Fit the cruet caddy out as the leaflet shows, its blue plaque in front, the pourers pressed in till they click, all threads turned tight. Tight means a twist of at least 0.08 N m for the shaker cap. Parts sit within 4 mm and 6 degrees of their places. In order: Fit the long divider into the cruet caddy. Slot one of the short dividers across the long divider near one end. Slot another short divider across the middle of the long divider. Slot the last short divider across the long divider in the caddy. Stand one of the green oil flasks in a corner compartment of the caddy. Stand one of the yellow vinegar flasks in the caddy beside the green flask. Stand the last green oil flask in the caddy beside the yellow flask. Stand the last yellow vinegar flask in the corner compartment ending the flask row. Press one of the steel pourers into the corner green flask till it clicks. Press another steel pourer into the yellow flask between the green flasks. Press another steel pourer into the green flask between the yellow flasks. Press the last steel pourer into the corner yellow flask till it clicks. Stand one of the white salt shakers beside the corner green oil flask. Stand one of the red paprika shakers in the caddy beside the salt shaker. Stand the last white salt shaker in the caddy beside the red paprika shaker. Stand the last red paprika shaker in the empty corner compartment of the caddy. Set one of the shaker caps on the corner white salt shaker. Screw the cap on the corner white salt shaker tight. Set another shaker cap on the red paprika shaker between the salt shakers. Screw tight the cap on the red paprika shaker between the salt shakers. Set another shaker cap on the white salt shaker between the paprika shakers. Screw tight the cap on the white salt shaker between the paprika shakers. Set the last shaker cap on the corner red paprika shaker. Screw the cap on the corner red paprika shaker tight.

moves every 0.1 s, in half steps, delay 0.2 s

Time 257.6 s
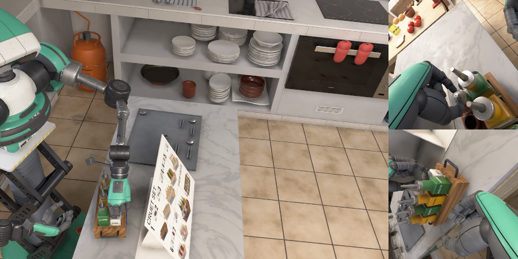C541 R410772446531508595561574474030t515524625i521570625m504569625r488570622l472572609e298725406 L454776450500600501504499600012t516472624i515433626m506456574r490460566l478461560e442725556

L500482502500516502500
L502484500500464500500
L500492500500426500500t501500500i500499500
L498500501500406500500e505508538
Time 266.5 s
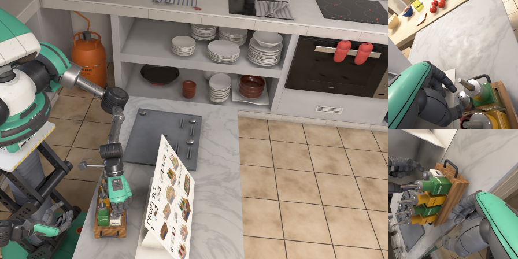C541 R410772446531508595561574474030t515524625i521570625m504569625r488570622l472572609e298725406 L454774450500600500462500592013t515473624i515433625m507456575r490460566l479461560e438734557

L498516500499450498500t501494499i501506499m500500499r500500499l500500499
L500522500500510498500t500502501i500498501m500500501r500500501l500500501
L500516502502568500500t500497500i500502500m500500499r499500500l501500500
L501512504502604500500t500503501i499497501m500500501l500500501
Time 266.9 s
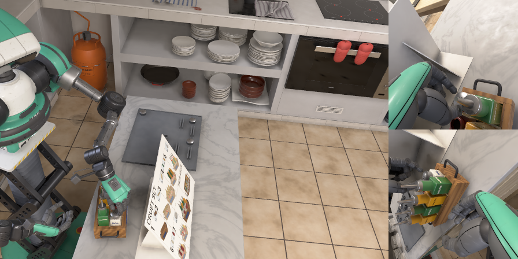C541 R410772445531508595561574474030t515524625i521570625m504569625r488570622l472572609e298725406 L454776450500600500423500564008t515470624i516436625m506456574r490460566l479461559e436737552

L503512503500614500500e526458531
L504510501500612502500t499505501e525446506
L506508501500606502500e511462480
L504506501500600502500t499505500i500497500e496488458
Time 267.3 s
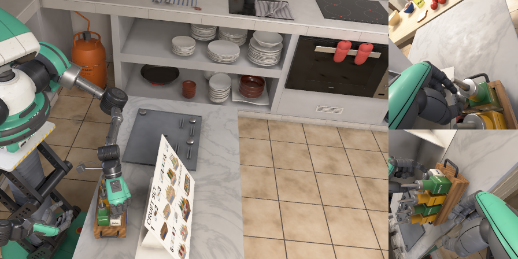C541 R410772446531508595561574474030t515524625i521570625m504569625r488570622l472572609e298725406 L453777450500600501471499596009t516470624i515435625m506456574r490460566l479461560e439733557

L501496502498570501500t499503500
L500486502498528501500
L501482502500470502500t500499500
L500488500500426500500e507500539
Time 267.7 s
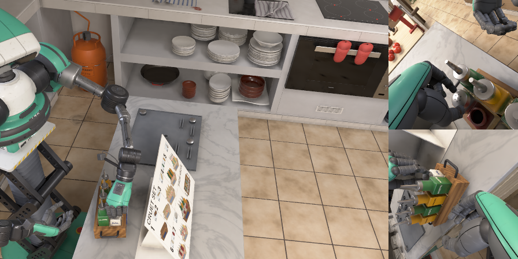C541 R410772446531508595561574474030t515524625i521570625m504569625r488570622l472572609e298725406 L454777450501600501534499594016t515475624i515433625m506456575r490460566l478461560e440728551

L498498501500400500500t500498500i500501500e495532538
L496498499498392500500e478558515
L500500498498386500500t500498500
L503496497500382498500t500493499i500506499m500500499l501500499
